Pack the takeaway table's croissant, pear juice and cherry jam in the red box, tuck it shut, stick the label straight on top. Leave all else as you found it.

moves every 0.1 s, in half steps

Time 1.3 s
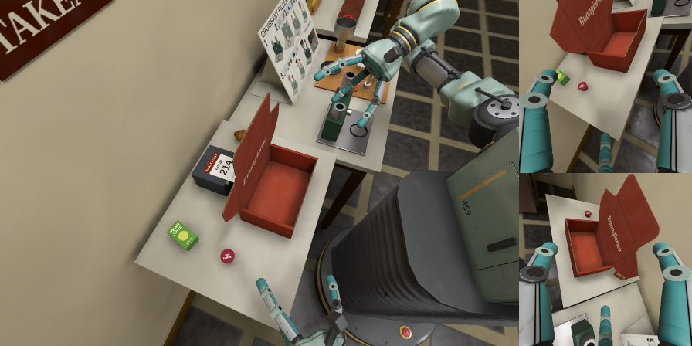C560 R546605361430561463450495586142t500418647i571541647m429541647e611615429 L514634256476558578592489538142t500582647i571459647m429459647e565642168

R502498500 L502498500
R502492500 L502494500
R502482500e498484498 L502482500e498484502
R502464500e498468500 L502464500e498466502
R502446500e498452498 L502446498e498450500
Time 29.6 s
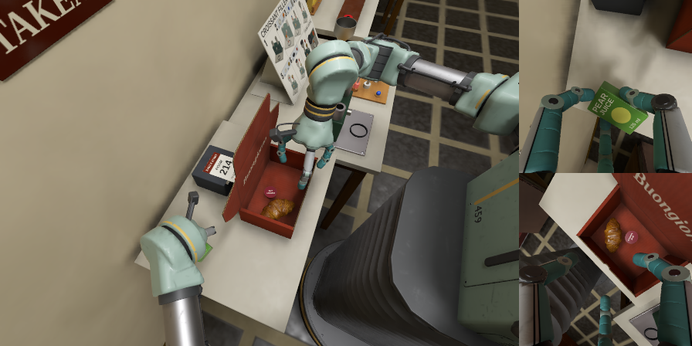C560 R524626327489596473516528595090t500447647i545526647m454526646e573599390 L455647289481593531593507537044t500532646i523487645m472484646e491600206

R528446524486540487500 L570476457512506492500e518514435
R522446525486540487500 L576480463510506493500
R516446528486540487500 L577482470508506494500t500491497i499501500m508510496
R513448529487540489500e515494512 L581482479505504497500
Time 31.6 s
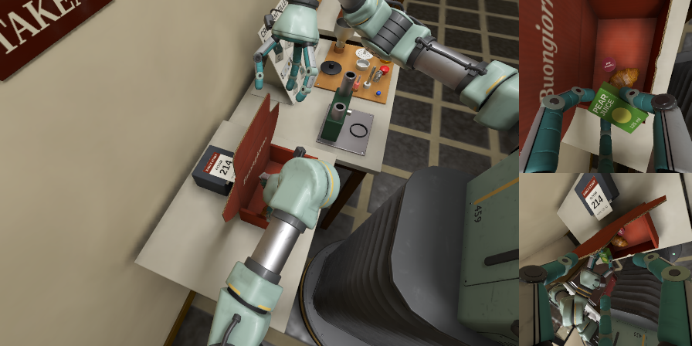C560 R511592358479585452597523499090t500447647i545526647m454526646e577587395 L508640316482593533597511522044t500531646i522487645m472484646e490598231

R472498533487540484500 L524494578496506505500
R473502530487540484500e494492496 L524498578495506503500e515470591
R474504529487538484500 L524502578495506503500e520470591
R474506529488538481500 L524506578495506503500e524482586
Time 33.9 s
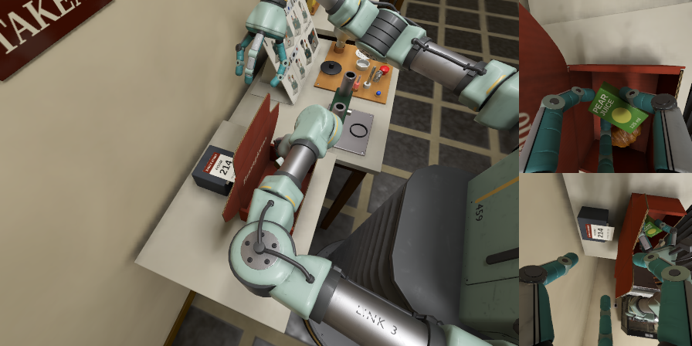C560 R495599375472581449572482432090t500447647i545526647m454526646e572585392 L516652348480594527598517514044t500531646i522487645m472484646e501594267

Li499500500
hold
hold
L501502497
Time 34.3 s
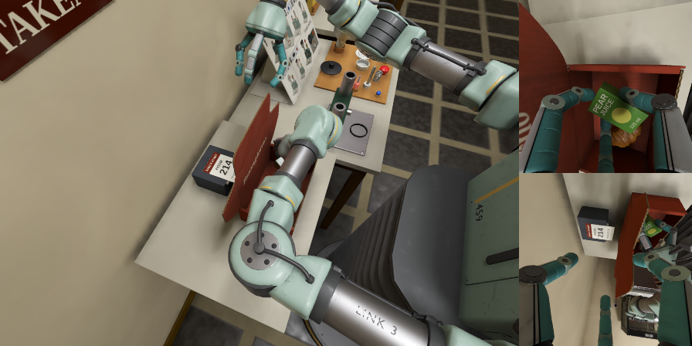C560 R495599375472581449572482432090t500447647i545526647m454526646e572585392 L516652348480594527598517514044t500531646i523487645m472484646e501594267

L502512499
L502530499e504516503
L503544501e505516506
L502552499
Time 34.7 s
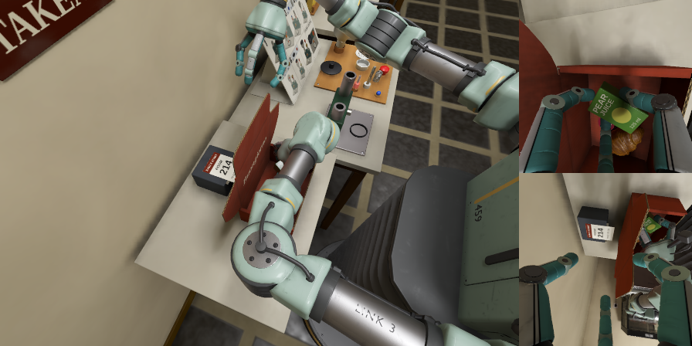C560 R495599375472581449572482432090t500447647i545526647m454526646e572586392 L516658348480594527598517514044t500531646i523487645m472484646e502596267

L502550499
L501542497
L501532497
L501520497
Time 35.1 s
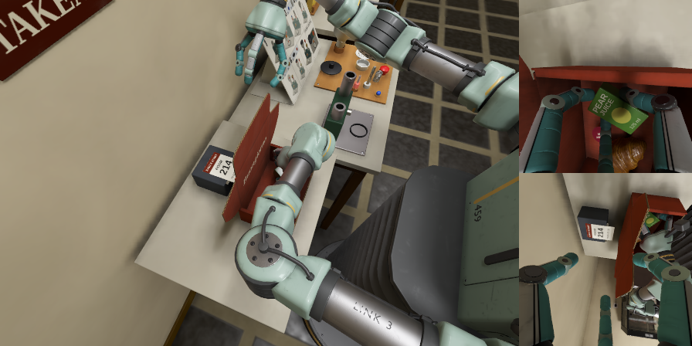C560 R495599375472581449572482432090t500447647i545526647m454526646e572586392 L516666348480594527598517514044t500531646i523487645m472484646e503601267

L501512497
hold
hold
Lt499492498i498502499m509508497
hold
Lm510509496
L501496497
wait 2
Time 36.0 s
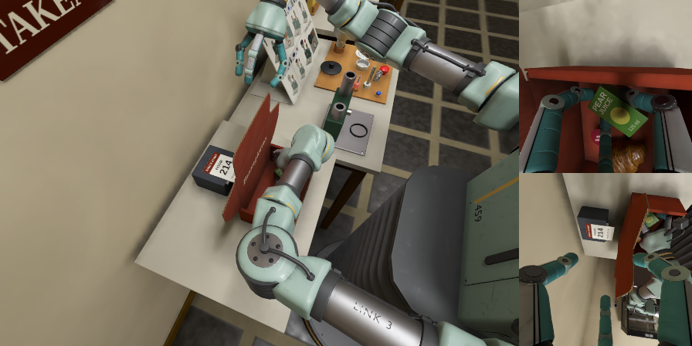C560 R495599375472581449572482432090t500447647i545526647m454526646e572586392 L516667348480594527598517514044t500531646i524486646m472484646e503602267

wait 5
Rt500501500i499499500m501500500
Rt500505500i496497500m505498500 Lt500496499i499501500m505504499
Lt500501500i501500500m499500500
Rt500505500i496498500m504497500 Lt500502500i502499500m499499500
R502496495i496498500m504497500 Lt500503500i503498500m498499500
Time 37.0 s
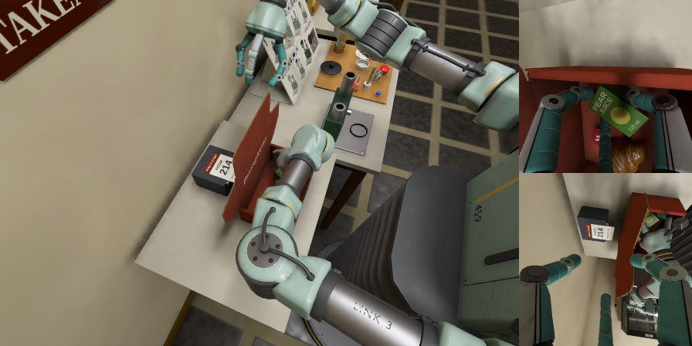C560 R495599375472581449572482432080t500452647i542524647m458524646e572586392 L516667348480594527598517514047t500533646i524486646m471483646e503602267

Rt500507499i491495499m509495499 Lt500503500i504498500m497499500
Rt500503500i497498500m503498500 Lt500506500i508495500m494497500
Rt500499500i502501500m498501500 Lm496498500
Li505497501
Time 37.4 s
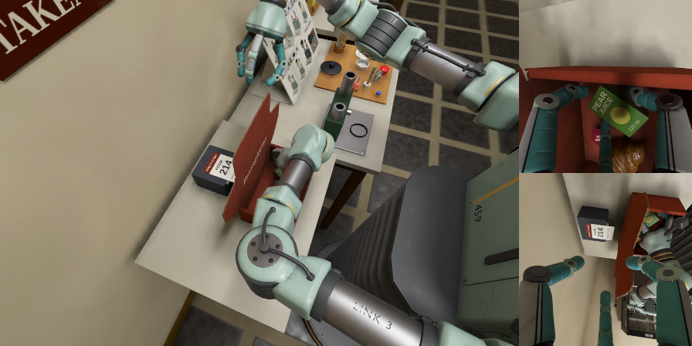C560 R495599375472581449572482432071t500456646i537521646m463522646e572586392 L516667348480594527598517514060t500539646i531482646m466480646e503602267

Li503498501
hold
R504496494
R507492487
R512492480
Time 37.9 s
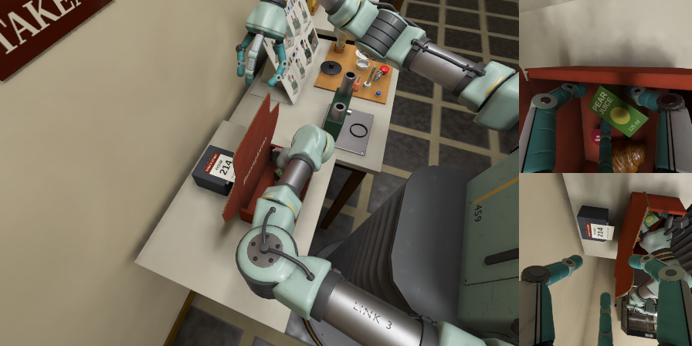C560 R495598374472581449572482432076t500454646i540523646m460523646e572586392 L516667348480594527598517514063t500540646i534480647m466480646e503602267

R517492476
R522498473 L503490496
R523500470 L503482496
R519504468 L501466497
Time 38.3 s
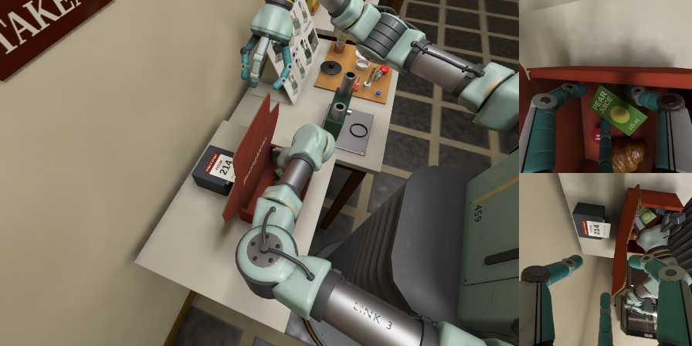C560 R499598370472581449571482432076t500454646i540523646m460523646e574589393 L516666348480594527598517514063t500540646i534480647m466480646e503601267

R512502467 L501450497
R505500470 L501444497
R500498478 L500450496
L500448491502498499500
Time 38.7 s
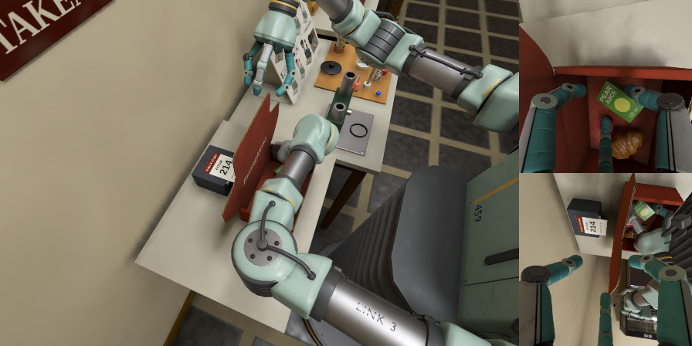C560 R500599366472581449571482432076t500454646i540523646m460523646e574591393 L516658348480594527598517514063t500540646i534480647m466480646e502595267

R500498491 L501432484504494495500
L501410470507488492500
L500396455507482487500e473456456
L497390441510476484500
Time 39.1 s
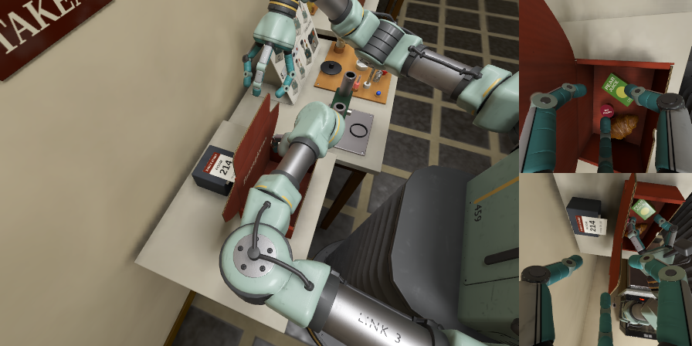C560 R500599365472581449572482432076t500454646i540523646m460523646e574592392 L516644344482594529597512520063t500540646i534480647m466480646e498587263

R501496497 L496390430511472478500
L496394426513470477500
L495396424512468476500
L491396426512468476500
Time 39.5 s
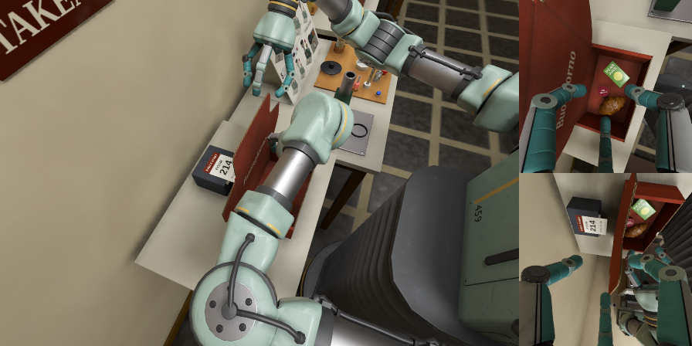C560 R499599365472581449572482432076t500454646i540523646m460523646e574591392 L515626332489593534593498538063t500540646i534480647m466480646e492581250

L486396429514466475500e480478422
L476394436515468477500e484482425
L468392442515468477500
L455392451517470476500
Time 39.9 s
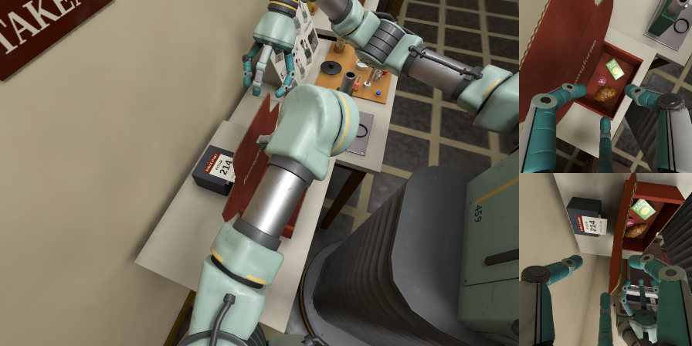C560 R500599365472581449572482432076t500454646i540523646m460523646e574591392 L512607321495591540582481554063t500540646i534480647m466480646e489576236

L442394462517470476500
L429410471517472476500
L419432479515472472500
L411466480514474470500
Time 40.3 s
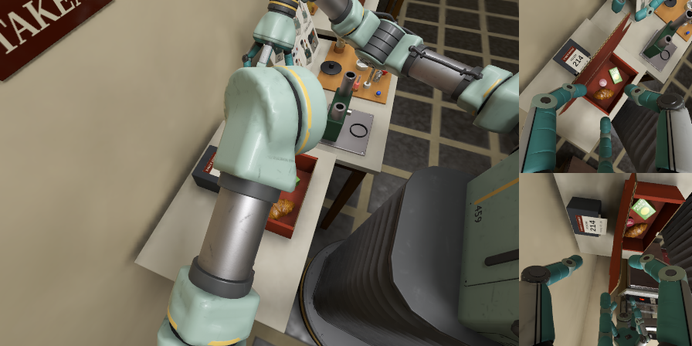C560 R500599365472581449572482432076t500454646i540523646m460523646e574591392 L500591316501587549567463565063t500540646i534480647m466480646e489573226

L404500484512476467500
L407528489509478466500
L417546496506482468500
L442546505505486475500
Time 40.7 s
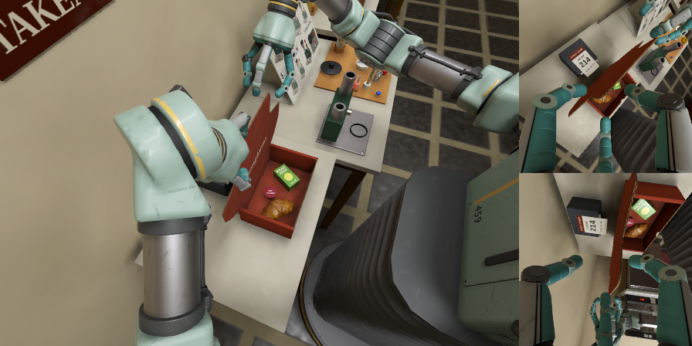C560 R499599365472581449572482432076t500454646i540523646m460523646e574591392 L484594314512583555548447570063t500540646i534480647m466480646e488579222

L468536512503492485500e500536518
L491520514e500524522
hold
L504502503
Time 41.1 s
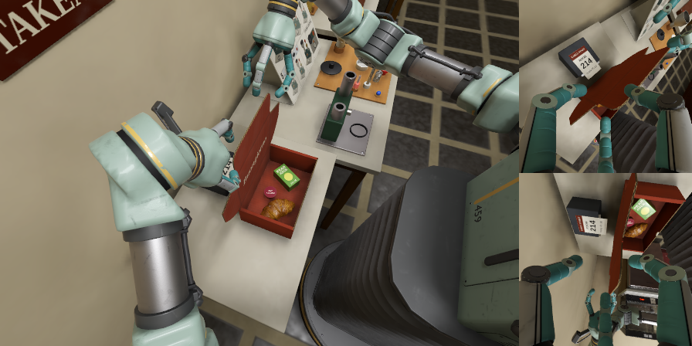C560 R499599365472581449572482432076t500454646i540523646m460523646e574591392 L480599316516581556542443571063t500540646i534480647m466480646e488584223

hold
hold
hold
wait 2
R504498498
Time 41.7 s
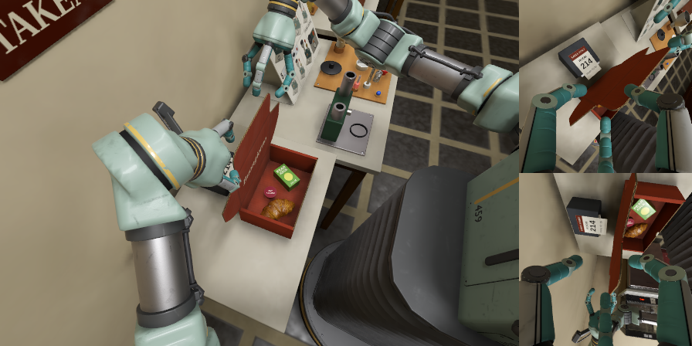C560 R499599365472581449572482432076t500454646i540523646m460523646e574591392 L480599316515581556542443571063t500540646i534480647m466480646e488585224

hold
R503498501 L502496499
hold
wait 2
R501502493 L505502502t500505500i505497500m495497500
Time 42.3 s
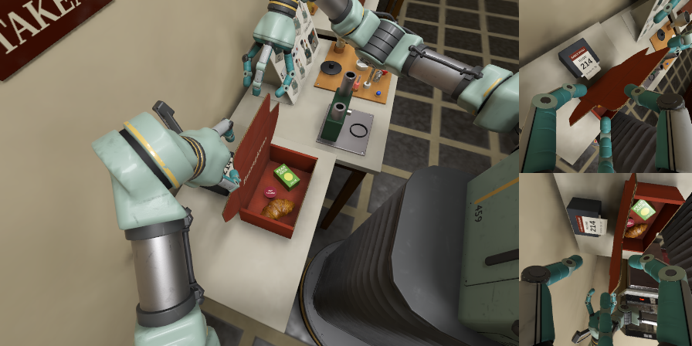C560 R499599365472581449572482432076t500454646i540523646m460523646e574591392 L480599316515581556542443571063t500540646i534480647m466480646e488585224

R498506487 L506508508t500507500i506497500m494497500
R495516478 L511518517
R492524471 L513526525
R490532467501498502500 L515530528500502500500
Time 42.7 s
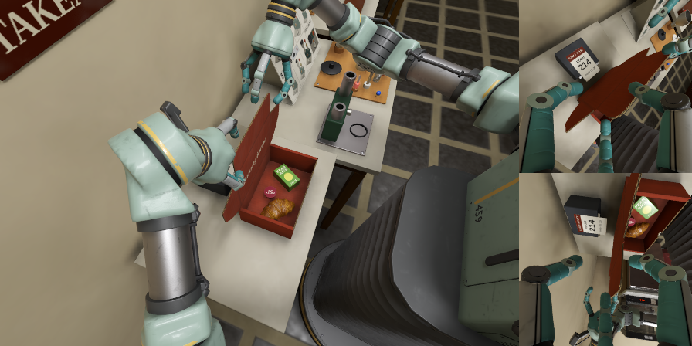C560 R498602362472581449572482433076t500454646i540523646m460523646e573594391 L481603320515581556542443571076t500546646i539477647m460477646e488586226

R490532467502494504500 L515530528502506504500
R495528473502486508500 L514526522504514507500
R499520480505478513500 L513522511506524512500
R503516485505470518500 L512516505508532516500
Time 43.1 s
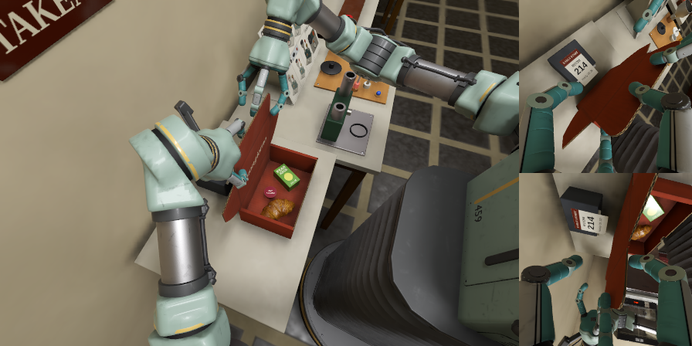C560 R497607358472581448578488439076t500454646i540523646m460523646e572598390 L483608324517581557551444565076t500546646i540477647m460477646e489590228

R505512488506464520500e497512495 L512512501510536520500
R506512490508464520500 L512510501511536521500
R509510491509466522500 L511512499509532522500
R511512490512474523500 L513512498507526523500
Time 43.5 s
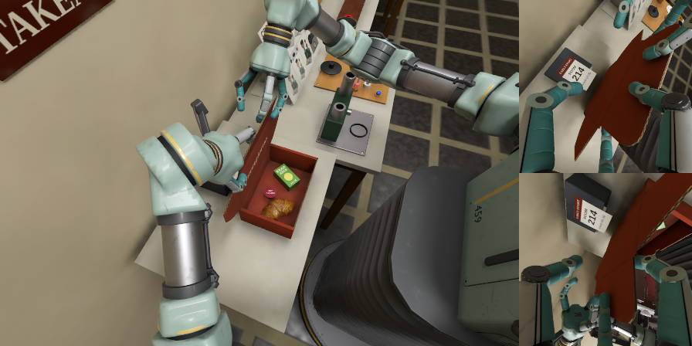C560 R498610356473580446590501457078t500454646i541526646m459522646e573600390 L485610324519580557570448549077t500546646i540477647m458478646e489591228

R513512491513480525500 L514512497507520526500m502498501
R513514491515484524500i500496500m501503500 L516514496507516526500
R513516491514484522500 L516516496505516527500m504497501
R510518493513486520500i500494501m502503501 L514520497504514525500t500500501m506497500
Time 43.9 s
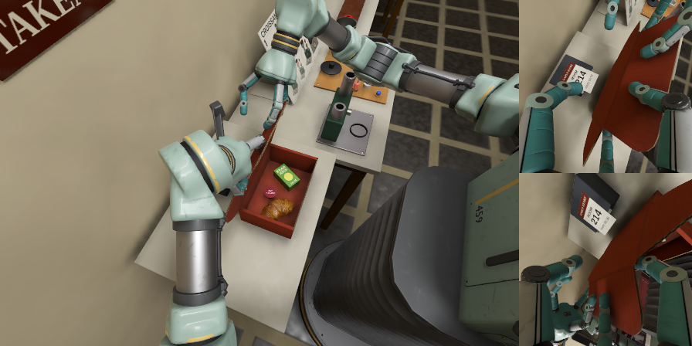C560 R500612355468580449593516467078t500454646i540527646m459522646e576604391 L487612324512580559582458540078t500547646i540477647m456479647e489592225

R507516492512486519500m502503501 L513522498503514523500
R505518493513488516500i500493500m502504501 L511524499503512519500m507496500
R506520495511490512500i501493500 L508526498501512515500m506495499
R504524495509492509500m502504500 L506526499499508512500m505495499
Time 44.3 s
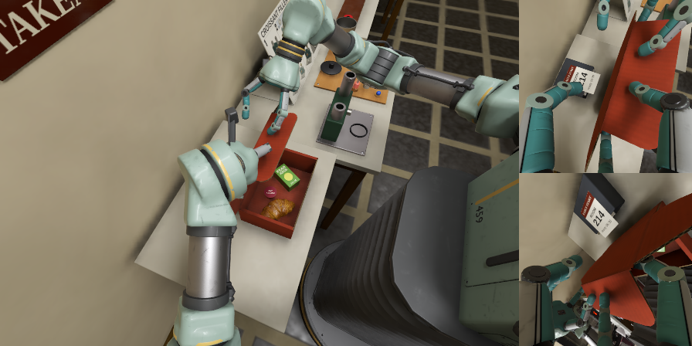C560 R501615354464580452593526474076t500454646i539523647m459522647e579607392 L489615323509580560588466533076t500547647i540477647m461478646e489594223

R505524497i501494500 L506526499498506510500t500499500
R505520497506496504500i502495500m503505500 L504522498
R506514499506496504500 L504518498498502505500
R509500500511490503500
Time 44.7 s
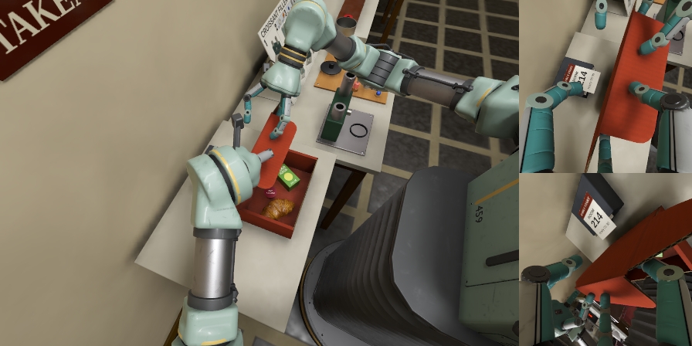C560 R502618353464581453593529478077t500454646i540521647m459524647e581610392 L489619323507580559590469532076t500547647i540477647m462476646e489596223

R514484506513484503500m504504500 L502506499499500503500m501497501
R521468514517476502500i502499499 Lt500499499m500497501
R524458521520472503500i501500499m501499500
R520458526522468504500i501501500m498497500 Lm500498500
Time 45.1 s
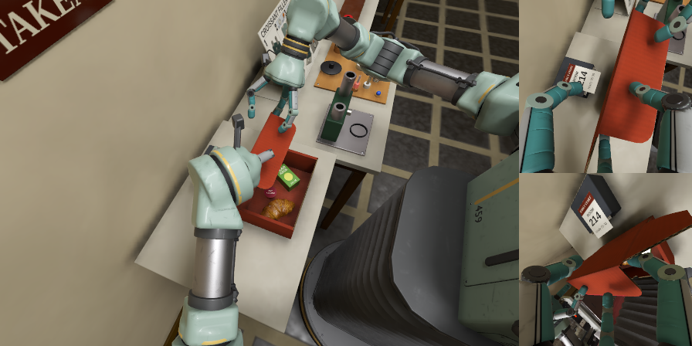C560 R505614356469585457595532494076t500454646i541520646m462526647e581603395 L489619323506580559590469532077t500547646i540477647m461475647e489596223

R510464529522466504500i500502500m498497500 Lm500499500
R498478526524464503500
R488494520524464503500m499499500
R487510509521466502500i500501500 Lt500498501m499500500
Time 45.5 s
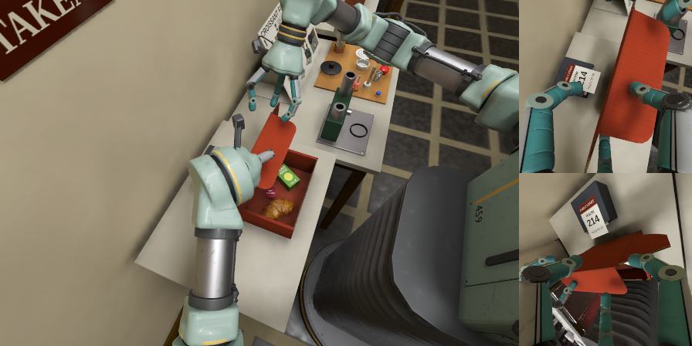C560 R505611361475590463592533519077t500454646i541522646m460524647e580593396 L489619323506580559590469532077t500547646i540477647m461475647e489596223

R492522502519472502500
R500526496514478502500
R506524495513484503500i500501500e495510496 L502500499
R506516495508488503500 L503496496497504504500t500497500m499500500
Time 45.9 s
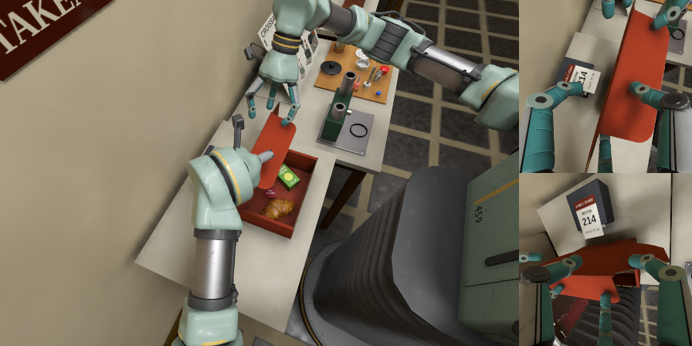C560 R505615361479593468588532534077t500454646i540523646m460523647e578591396 L489619323507580559590469531077t500547647i540477647m460476647e489596223

R505508497 L505490493495508507500
L505476484492516511500
L507466474490522512500m501500500
Rm502502500 L503458467489528514500t500501500
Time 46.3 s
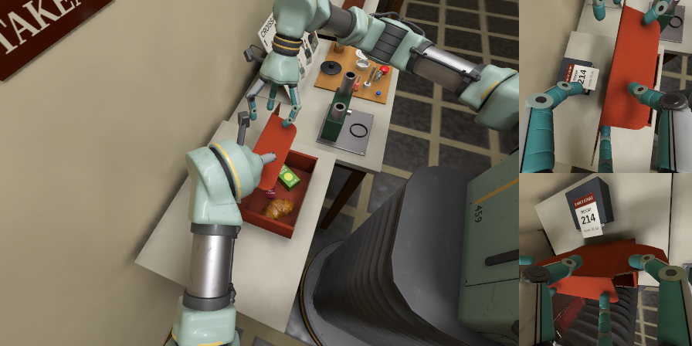C560 R505616361480593469588532537078t500454646i540523646m458522647e578591396 L490616320507583555594476523076t500545647i540477647m459476647e489592222

L496458466487532518500
L486464473485534519500
Rm503502500 L478476484485536519500t500501500
L477496494487536518500
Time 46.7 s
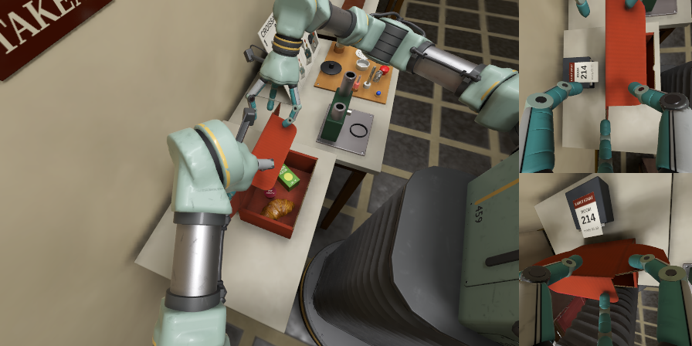C560 R505616361480593469588532537077t500454646i540523646m459522646e578591396 L487611316508589546599489504076t500546647i540477647m460476647e488581222

Rm503503500 L484512499486534516500
L494524501488528515500
L504526500491522514500
Rm504503501 L509522500494516510500e500510518
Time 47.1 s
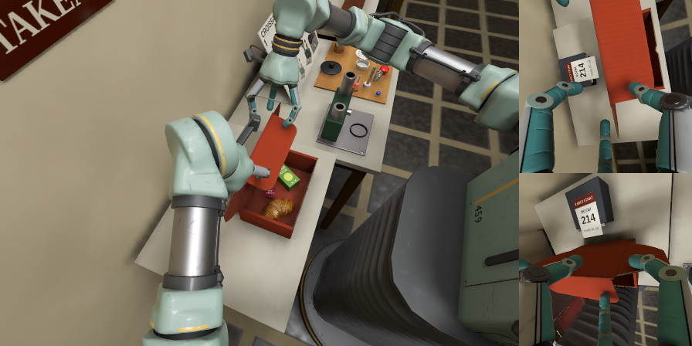C560 R505616361480593469588531537078t500454646i540523646m458523646e578591396 L486615316507592538599497488076t500546647i540477647m460476647e488578225

L508516498496510506500e500510509
L506508499497506504500e500506509
Rm505502500 Le500502509
Rm505501500
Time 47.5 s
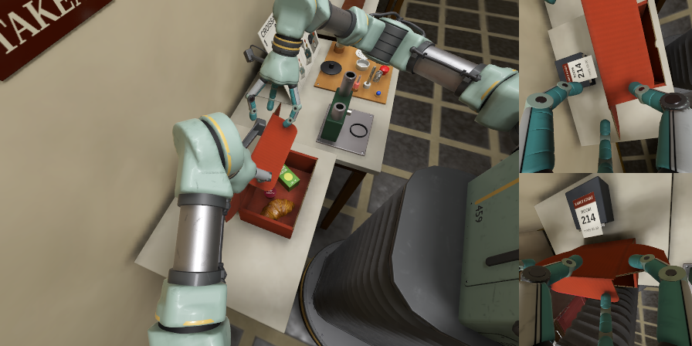C560 R505616361480593469588531537078t500454646i540523646m459525647e578591395 L487617316507593536599499484076t500546647i540477647m460476647e488579226

hold
R502500499m505500500
hold
R503504501497506499500 L501502497501496497500
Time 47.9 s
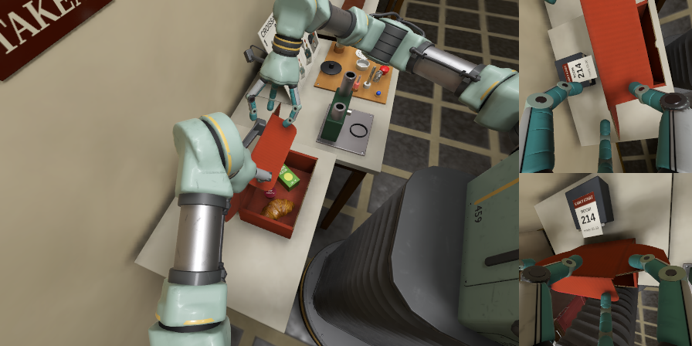C560 R505616361480593469588531537077t500454646i540523646m460524647e578592396 L487617316507593537599499484076t500546647i540477647m460476647e488579226

R504508503496510497500 L499506494503490492500
R504514507490520494500 L497514490503482485500
R505518509485528492500 L496518488505474479500
R508520512480534488500 L497520486505470475500
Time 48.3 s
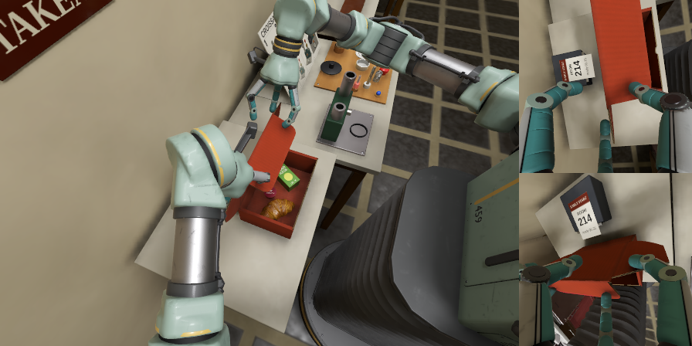C560 R506618362480591465593530524076t500454646i540523646m461524647e579594396 L486619315511591540599490496077t500546647i540477647m460476647e488583224

R510520511477534487500m503500499 L499516485507466474500
R510518511477534485500m502499499 L501516484506466472500m500501500
R511518508474536484500 L503516485506466472500
R511518508474536484500m502498500 L504516487508468471500
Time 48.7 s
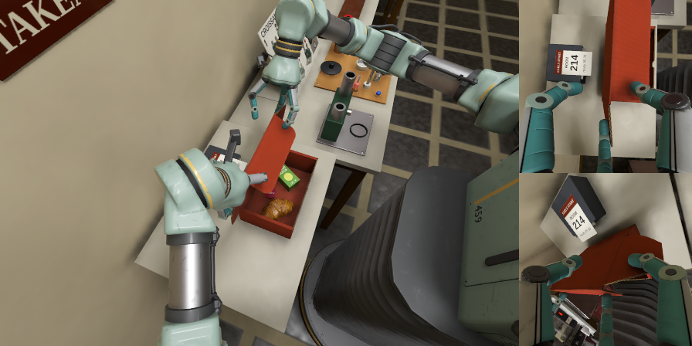C560 R507621363480587456597523500077t500454646i541521646m460526646e582599396 L486622312517587546595473515077t500548647i540477647m462475647e489590219

R512516505472534485500i499502500m502497500 L504516487510468470500m498503500
R511516503469528487500m502496500 L505516488513474469500t500497499m497503500
R512518501465524489500i498504501m503495500 L507518492519478468500m496504500
R511518499460520492500i498505501e514556488 L508518494524482468500t500496499m495504500
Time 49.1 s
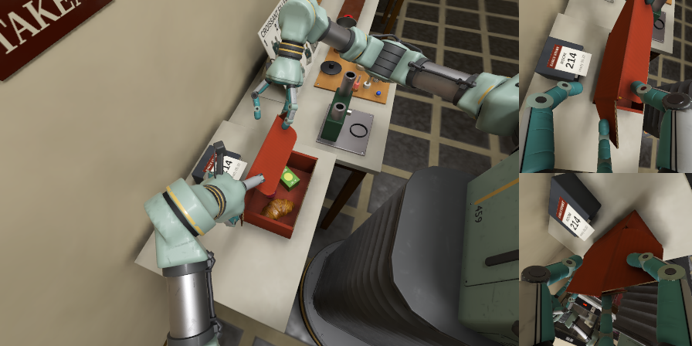C560 R509624364478579443597514482077t500454646i541519646m459526646e585606396 L487624311525579556585454526077t500549646i540477647m462475646e490598214

R509520495459518494500i498506501m503494500 L510520497526484467500t500495500
R508520494457514495500i499507501 L513518498527488466500m495504500
R509518491455512496500i499507500m504494500 L513518500528490467500t500494500m495504500
R507518487456506498500i499507500 L514518502531496468500
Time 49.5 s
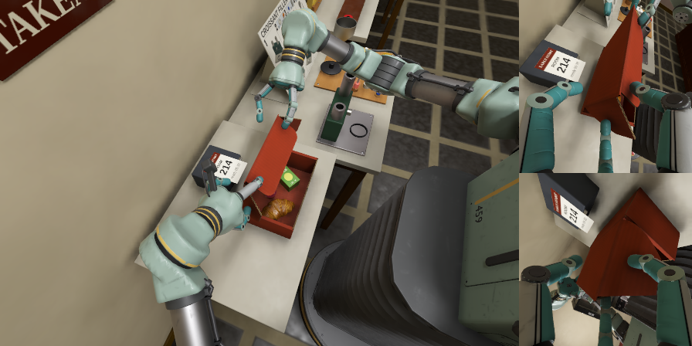C560 R510626363475563427596505472077t500454646i539523646m459524646e588615394 L489627311535562570572435522076t500547647i540477647m460478646e494610208

R506516486455500500500 L513518504532502470500m495502501
R504516482456494502500i500505501m504495500 L514516506534508474500
R506514481457488504500 L516514510533514476500
R507514478462482501500 L519514511528518476500
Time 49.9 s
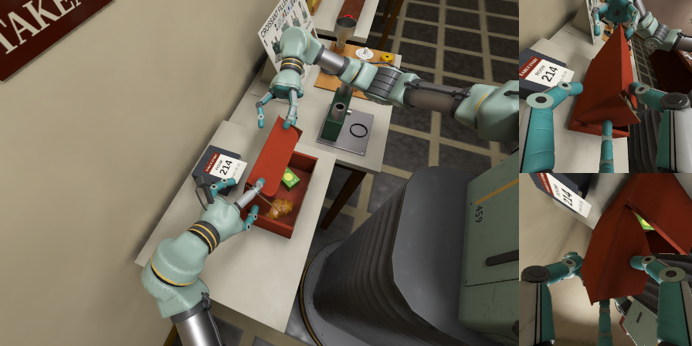C560 R511628360479542412597500476078t500454646i540527647m459521647e589622391 L491629312547541578561421505077t500546647i540477647m457479647e498621207

R509516478467478497500i500501500 L521514510522524477500m500500501
R510516477475472490500i500499500m504499500 L523516506513530477500m501500500
R513516477482466487500 L525516505505536479500m502499500
R515516477488466486500i499498500 L530516505501536484500m503500500
